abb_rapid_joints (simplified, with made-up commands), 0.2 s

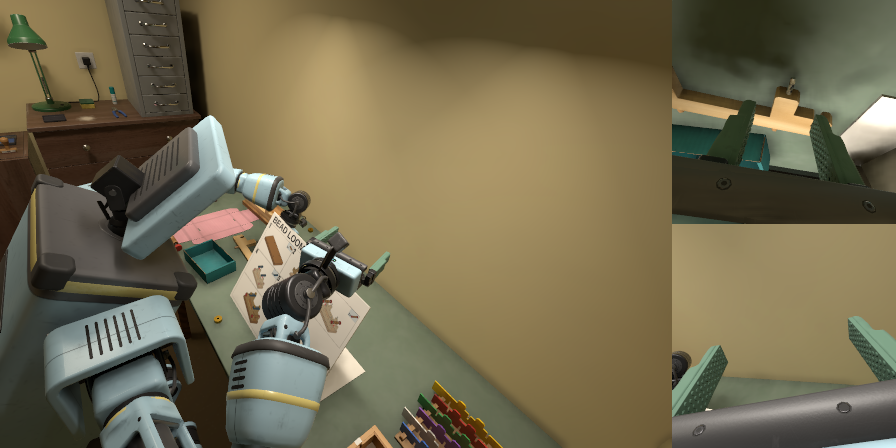R joints 34 95 34 133 65 -38 -130, 505 -313 382, 94 35 -7, 35 -94 -3, 110. L joints 131 16 -106 65 -57 103 45, 535 125 44, -50 3 -86, -4 -100 -1, 50. Torso joints 298. Base. Camera 124 -678 770, 55 63 -55, 80 -59 11
T_ROB_R: MoveAbsJ [34.0,94.7,33.8,132.8,65.4,-37.6,-129.9], v10, fine, tool0;
T_ROB_R: g_MoveTo 110.0;
T_ROB_L: MoveAbsJ [131.4,16.5,-105.7,64.6,-57.0,103.1,44.5], v10, fine, tool0;
T_ROB_L: g_MoveTo 50.4;
Set_torso [297.8];
Set_base [0.0,0.0,0.0];

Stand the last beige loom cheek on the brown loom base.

T_ROB_R: MoveAbsJ [34.0,94.7,33.9,132.8,65.4,-37.7,-130.0], v10, fine, tool0;
T_ROB_L: MoveAbsJ [129.7,17.6,-106.0,67.7,-58.1,100.3,45.8], v150, fine, tool0;
Set_base [-0.1,0.0,0.0];
